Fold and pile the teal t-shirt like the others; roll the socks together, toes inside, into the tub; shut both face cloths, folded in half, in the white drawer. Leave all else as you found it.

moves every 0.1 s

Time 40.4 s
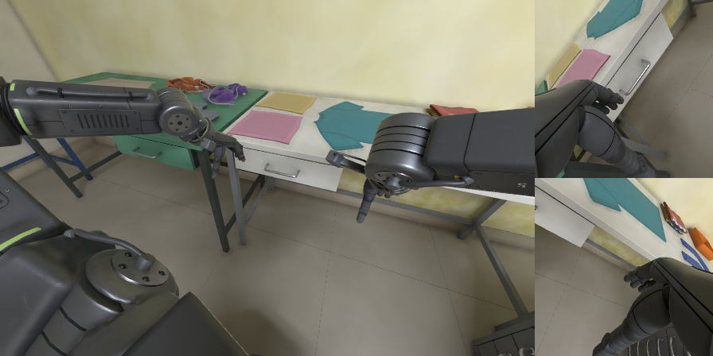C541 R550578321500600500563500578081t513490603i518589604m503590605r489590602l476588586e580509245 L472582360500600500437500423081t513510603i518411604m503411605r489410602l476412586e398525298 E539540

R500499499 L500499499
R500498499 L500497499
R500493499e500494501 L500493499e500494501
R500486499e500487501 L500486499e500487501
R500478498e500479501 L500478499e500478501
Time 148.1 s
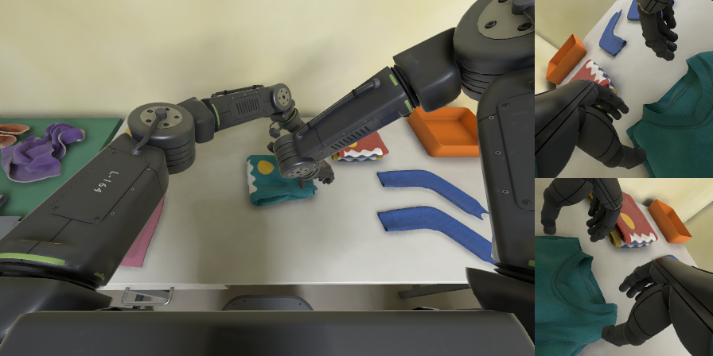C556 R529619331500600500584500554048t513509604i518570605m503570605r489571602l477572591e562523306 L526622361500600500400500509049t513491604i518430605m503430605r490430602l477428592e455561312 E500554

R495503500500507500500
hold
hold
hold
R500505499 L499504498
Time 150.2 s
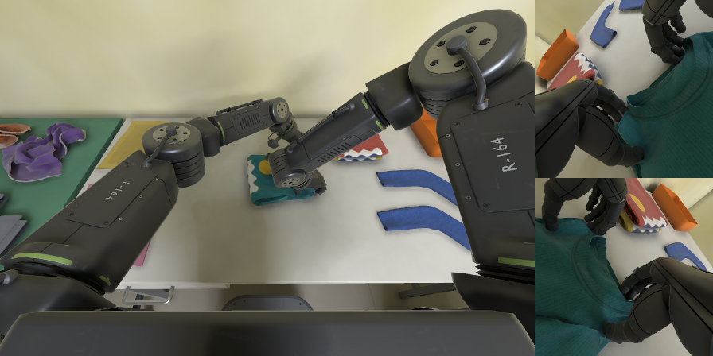C556 R527631332499600500587501550040t513512605i518565605m503565605r489566602l477565591e558533311 L525631362499600500400499509041t512488604i518434605m503434605r490434602l477433592e457570311 E500554

R497504498t500504500i500495500m500495500r500495500l500494500 L496505500i500505500m500505500r500505500l500505500
R497504498t500504500i500495500m500495500r500495500l500494500 L496505499t501496500i500505500m500505500r500505500l500505500
R497504498t500504500i500494500m500495500r500495500l500495500 L496505499t501496500i500505500m500505500r500505500l500505500
R497504497t500504500i500494500m500495500r500495500l500495500e491501501 L495505499i500505500m500505500r500505500l500505500
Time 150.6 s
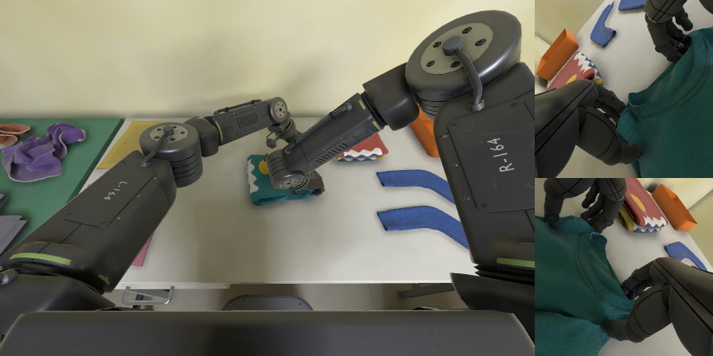C556 R526631331499600500587501550031t513516604i518560606m503560605r489560602l477559591e557533311 L524631362499600500400499509032t512484604i518440605m503440605r490440602l477439592e456570311 E500554

R497504497i500494500m500495500r500495500l500495500 L495505499t501496500i500505500m500505500r500505500l500505500
R497504497t500503501i500494500m500495500r500495500l500495500 L495505499i500505500m500505500r500505500l500505500
R497504497t500503501i500493500m500494500r500495500l500495500 L496505499t501497501i500506500m500505500r500505500l500505500
R497503498i500493500m500494500r500495500l500496500 L496505499i500506500m500505500r500505500l500505500
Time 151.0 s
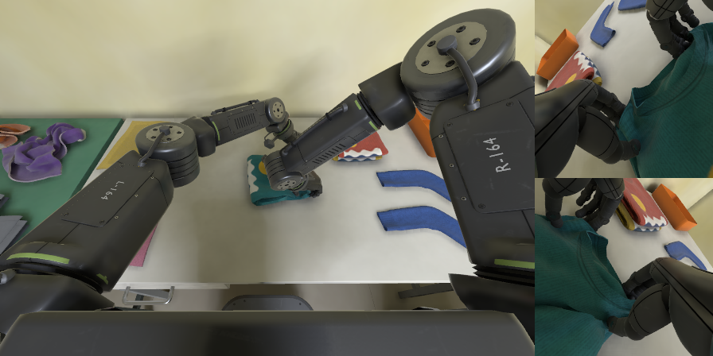C556 R525631331499600500587501550020t513521604i518554606m503554606r489555602l477553591e555533311 L523631362499600500400499509023t512480604i518445606m504445606r490446602l477445592e454570312 E500554

R497504498t500503500i500492499m500494499r500495500l500496500 L495505499t501498501i500506500m500506500r500505500l500505500
R496504498t500504500i500492499m500494499r500495500l500496500 L495505500t501497501i500507500m500506500r500505500l500505500
R497504497i500492499m500494499r500495500l500496500 L495505500t501496500i500508499m500506499r500505500l500505500
Rt500503500i500492499m500495500r500494500l500496500 Lt501496500i500509499m500507499r500505500l500505500
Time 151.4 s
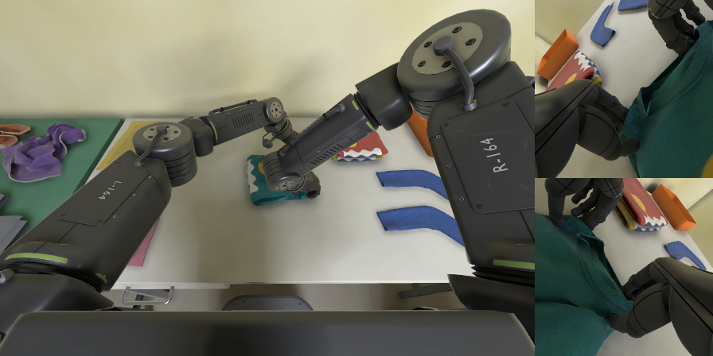C556 R524631330499600500587501550012t513525604i518549607m503549605r489549602l476548591e554533311 L522631362500600500400500509015t512477604i518450607m504450606r490452602l476451592e453570312 E500554

R499504498t500503501i500497499m500495500r501494500l501495500 Lt501495500i500509498m500507499r500506500l501505500
Rt500504500m500494499r501494500l501495500 Li499508498m500506499r500506500l501505500
Rt500499500m500493499r501493499l500495500 Lt500501500i499506498m500507499r500506500l500505500
Rm500493499r500493499l500496500 Li499503499m500507499r500505499l500505500
